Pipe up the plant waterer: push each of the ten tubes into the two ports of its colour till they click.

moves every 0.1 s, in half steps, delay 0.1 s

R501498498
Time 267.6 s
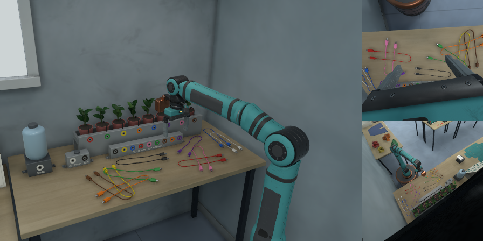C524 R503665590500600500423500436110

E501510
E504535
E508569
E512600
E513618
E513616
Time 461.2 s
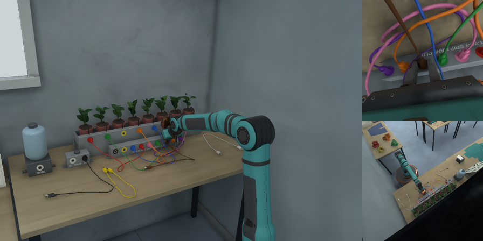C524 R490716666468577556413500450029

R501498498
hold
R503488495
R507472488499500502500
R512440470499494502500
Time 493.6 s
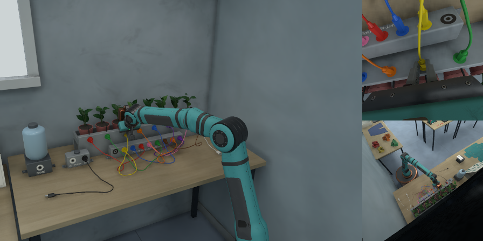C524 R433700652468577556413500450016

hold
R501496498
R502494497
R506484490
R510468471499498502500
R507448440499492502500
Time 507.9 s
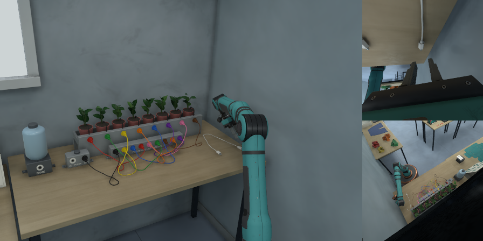C524 R599708676549577459564500577029

R504498499500502500500
hold
hold
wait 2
R498496494
hold
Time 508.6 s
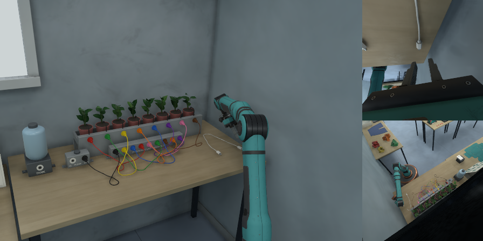C524 R600708676548577458565501576029

hold
hold
hold
R502508496502504499503
R503522492502510499500
R506544489502516499500
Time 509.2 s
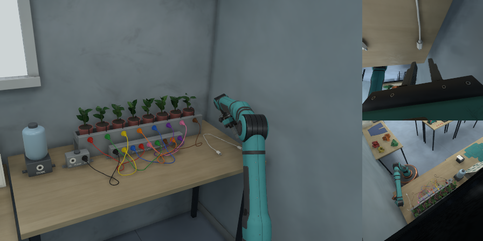C524 R600709676548577458566500575029

R508560488500522500500
R509570489500522500500
R506568492500518500500
R504554493
R501538496
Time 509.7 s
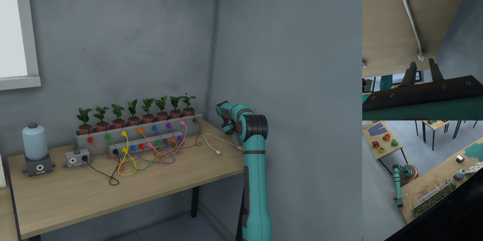C524 R601721674543576452575500566032

R500520497
hold
R500502497
hold
hold
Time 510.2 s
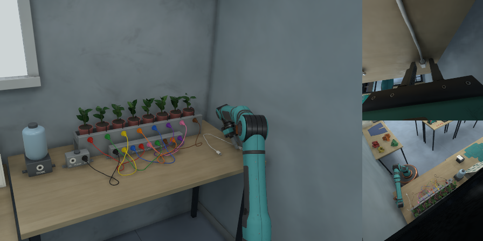C524 R601725674542577451576500565032

hold
R500496497500500500468
hold
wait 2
R500490497
R500474497
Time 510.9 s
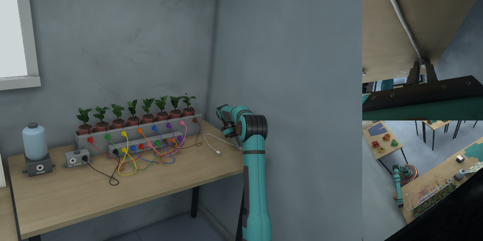C524 R601725674542576451576500565016

R490448494500496500500
R473418485500490500500
R443408471500480500500
R405418456500466500500
R375442443500456500500
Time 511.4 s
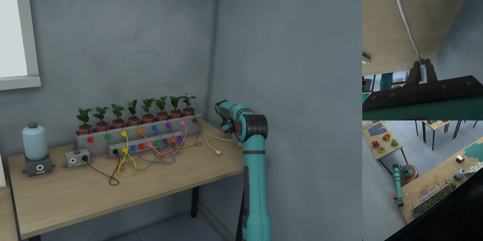C524 R598716673544577453573500569016

R357464436500450500500
R351476433501448502500
R349482433501446502500
R347484433501446502500
R346484432500446500500
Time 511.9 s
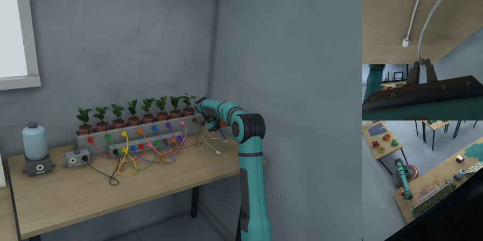C524 R571708661557576470547500588016

R344484433500446500500
R345484432500446500500
R343484432501446502500
R343484434500446502500
R343484433500446502500
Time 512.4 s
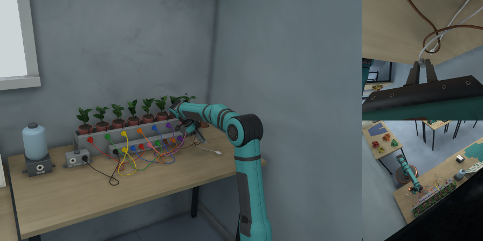C524 R541705648565576493511500599016

R343484434500446502500
R342484432500446502500
R340484434500446502500
R340484433500446500500
R339486435500446500500
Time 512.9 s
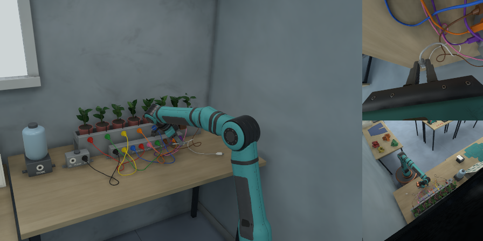C524 R509702636562576517474500597016

R339488434500446500500
R339490433499444502500
R338494434499444502500
R339498433499444502500
R337500435499446502500
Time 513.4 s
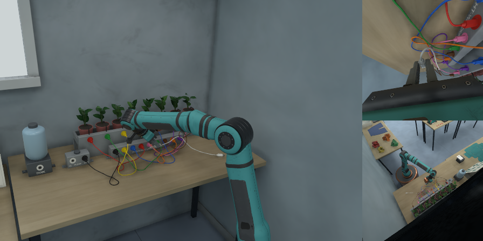C524 R477700623552576539441500580016

R336502433500446503500
R336504432500446503500
R336504433500446503500
R335504433498444501500
R334504433500444500500
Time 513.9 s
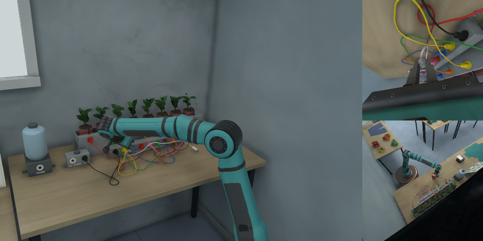C524 R445701609535576555416500554016

R334504432501444502500
R334504431501444502500
R336504430499446503500
R336504430499446502500
R334504430498446502500
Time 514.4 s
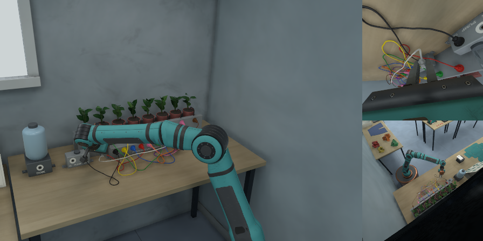C524 R412702595513576564402501519016

R335504429500444502500
R335504429500444502500
R334504427500444502500
R333508429500444502500
R333512434500446502500
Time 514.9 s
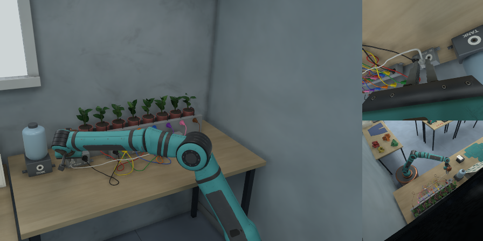C524 R379703581489576564402501482016

R345530453499452502500
R366554483499462502500
R400568510499474502500
R438566527
R468546526
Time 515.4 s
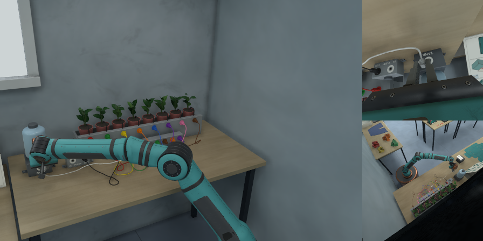C524 R350711572470577557412501453016

hold
R498508508
hold
hold
hold
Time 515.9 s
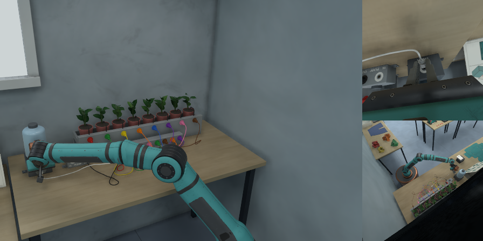C524 R346717575468576556413500451016

hold
hold
R503496502
R505494503
hold
R505494503
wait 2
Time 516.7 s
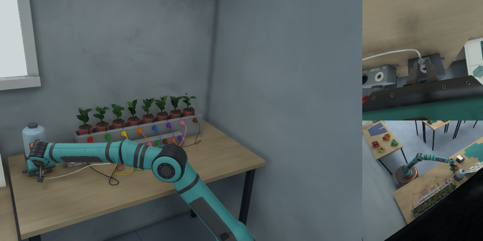C524 R346717576468577556413500451016

R503496499
hold
R499496502500494500500
R496496507500490500500
R493494512500488500500
R492496516
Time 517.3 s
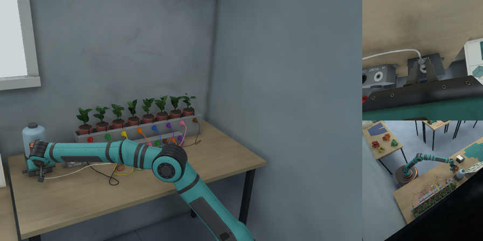C524 R346717576468577556414500450016

R491496523
R488498530501500503500
R489498536505500503500
R488500540507502504500
R491500537
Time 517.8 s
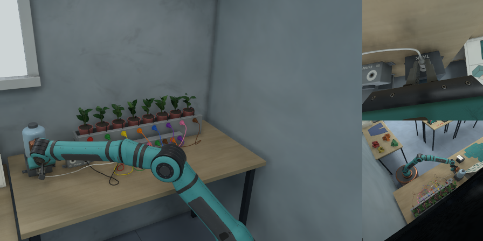C524 R343717580465577554416500446016

hold
R498498515502500504500
R500498500499498502500
R502496494
R500496496500498500500
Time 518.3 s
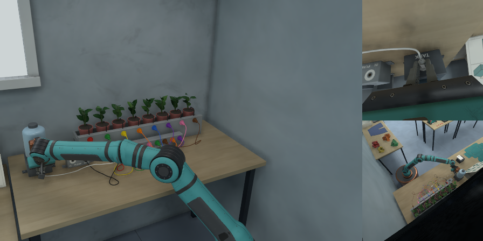C524 R343717581465576554416500446016

hold
hold
hold
R503496499500500500500 B500500500
hold
hold
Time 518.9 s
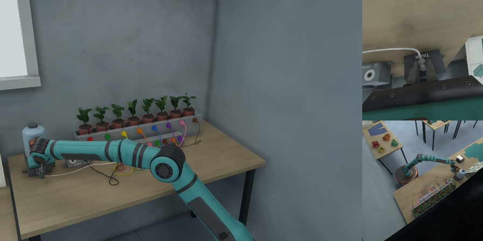C524 R343717581465577554416500446016

hold
R503496499
hold
hold
hold
R503496499500500500513
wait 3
R503496499
R506488494
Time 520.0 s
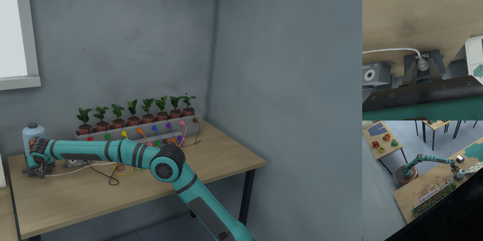C524 R343717581465577554416500446029

R513476487
R536452478500510500500
R566430476500522500500
R604424492497548498500
R636430517495572497500
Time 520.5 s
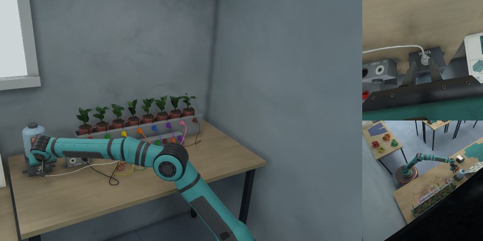C524 R348710578469577556413500451029

R656448542492592498500
R667458555492602499500
R671464560492606500500
R672464561492604499500
R670464560492594498500
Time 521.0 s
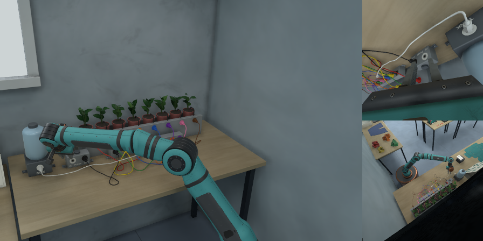C524 R379700586505580559401499511029

R667466562494582499500
R664464562494564500500
R663464562496550502500
R662464562496540500500
R660464562498532501500
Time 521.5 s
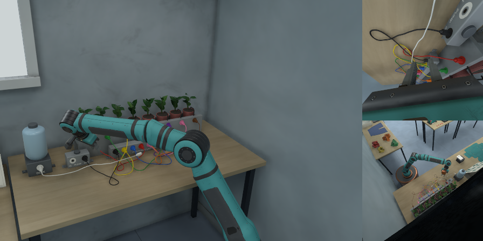C524 R410694598531583547417499556029

R653466560497528500500
R643468556498524501500
R617474546498520501500
R585480534500516500500
R552488520
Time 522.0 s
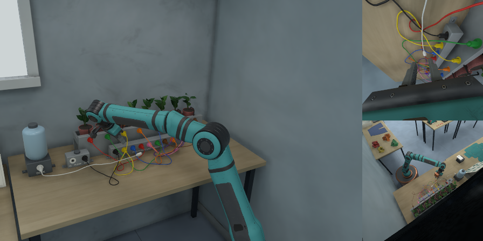C524 R438689609538584539428499570029

hold
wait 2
R503496500
hold
R506498503
R513506513499500501500
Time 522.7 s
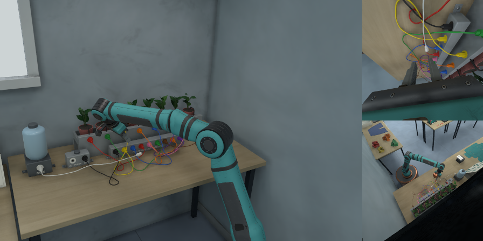C524 R442688611539584538431500572029

R526516533497500503500
R546534561496498504500
R561552584494498506500
R568570594494498506500
R562578583494498506500
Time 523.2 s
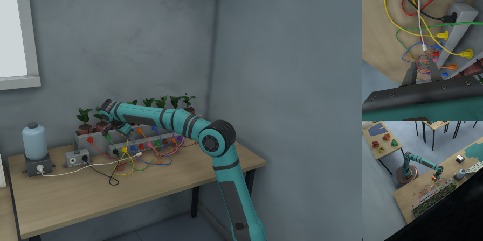C524 R449694621537585537430500571029

R543572556
R524554530
R510530510
hold
hold
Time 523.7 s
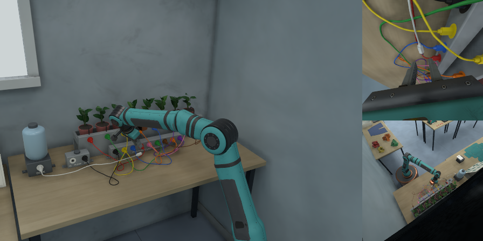C524 R455706630535587535429500571029

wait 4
R503498497
hold
hold
R501498499
hold
hold
R503504500501500499495
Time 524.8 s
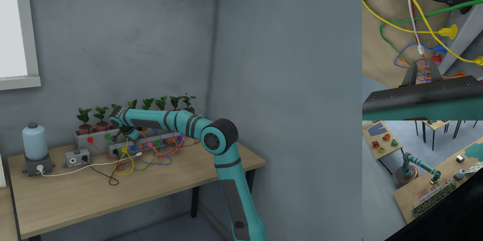C524 R455706630535587535429500571029

R504514501504500496500
R504528504507500493500
R506540506508500491500
R506548506508500491500
R506550503507502493500
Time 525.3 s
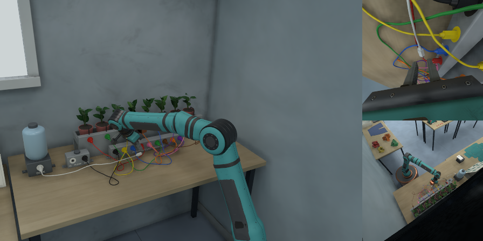C524 R455710630538585538429500571024

R504542501
R503530500
R503518500
hold
hold
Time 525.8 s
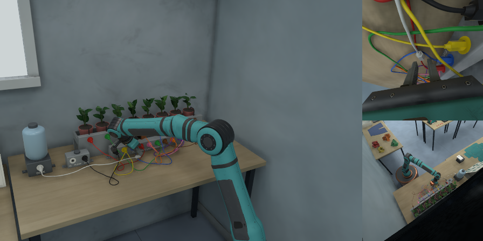C524 R456718631541582540430500571024

hold
hold
hold
R501506499
R500514494500498500500
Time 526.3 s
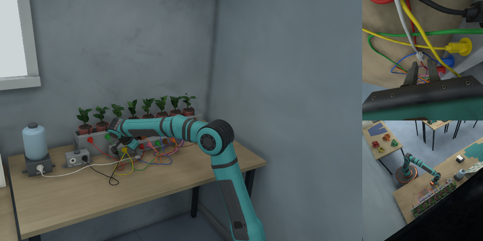C524 R456718631541582540430500571024

R497520492
R497522492
R497516494
hold
hold
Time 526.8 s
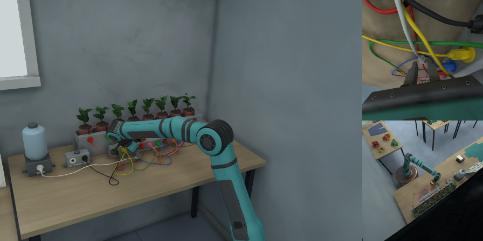C524 R455721629541582541429499571024

hold
hold
R501500499499500501476
hold
hold
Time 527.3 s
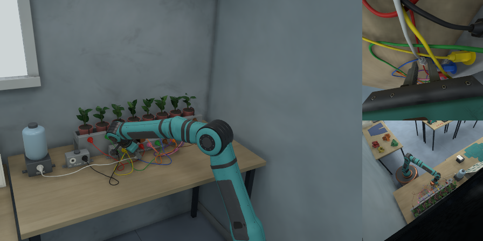C524 R455722629540582541429500571024

hold
hold
R503498500
R500492497499500499500
R496482493
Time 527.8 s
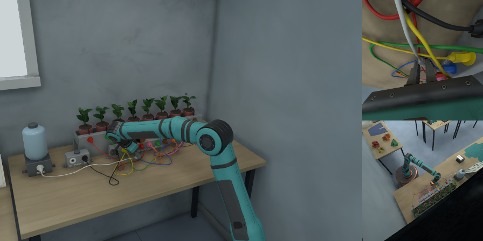C524 R455722629540582541429500571014

R486462483
R473438470
R462412459
R453396451
R450390448
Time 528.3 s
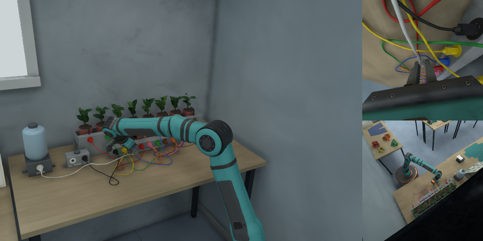C524 R450712625541582540429500571014

R450392448
R457408455
R469430466
R482454479
R493474490
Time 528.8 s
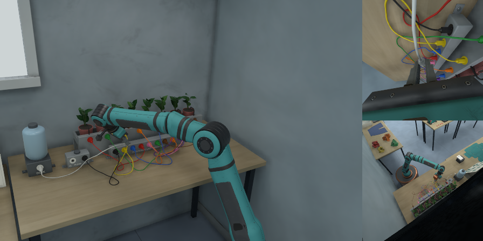C524 R441694616541582540429500571014

hold
hold
hold
R487500496503490500500
R467502490504478499500
R431506478509454494500
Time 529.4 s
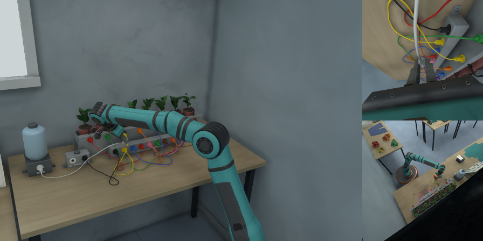C524 R440692615540582540429500570014

R396510468513432493500
R365514456516412492500
R344516449520398494500
R331516443521392496500
R326518439522390501500
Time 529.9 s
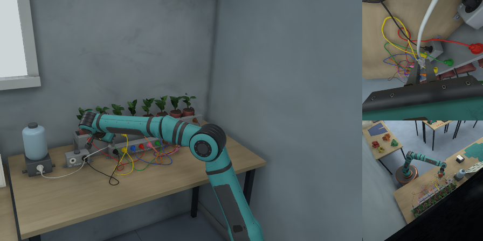C524 R420695609522576561406501533014

R325524438521390504500
R333538440520394507500
R362566452517414508500
R401590469511438507500
R443590487507464505500
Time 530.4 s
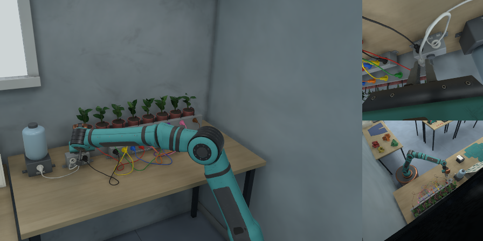C524 R387702598474567570407501464014

R472572498
R490542501
R499518502
hold
hold
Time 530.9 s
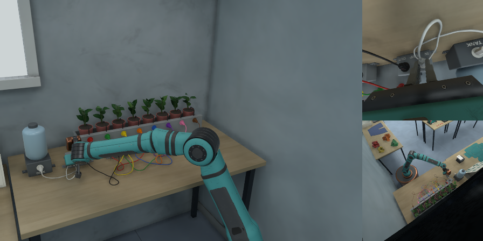C524 R379715596462564567414500450014

hold
R500498504495498497500
R497500510491496495500
R494500515
R493500519
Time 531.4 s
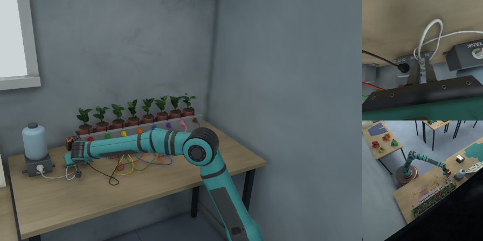C524 R378716597462566564414500449014

R490498524
R489498530501500503500
R488498535503500502500
R486500538507500504500
R489500533
